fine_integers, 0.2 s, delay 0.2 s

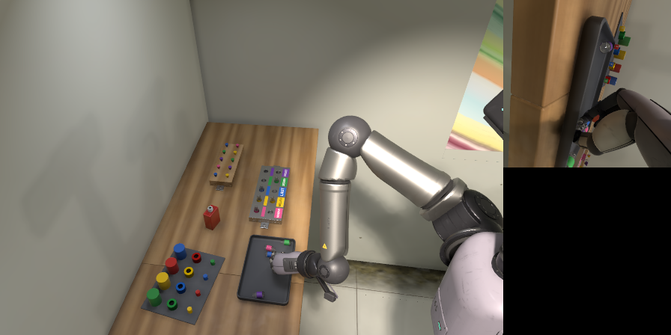R 448 -199 15, 23 -73 -64, 95 30 0, 3, tips 13 27 104, 13 50 105, 5 36 60, -9 34 53. Base. Camera 360 412 889, 18 -73 -66, -98 -18 -6
44767,-19860,1520,13917,19065,-6479,316,1305,2737,10388,1323,4999,10501,537,3627,5981,-852,3380,5281,0,0,0

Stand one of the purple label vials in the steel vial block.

44722,-19853,2448,13919,19065,-6480,0,1304,3641,10189,1424,4201,10206,544,3653,5410,-852,3381,4893,-2,1,0
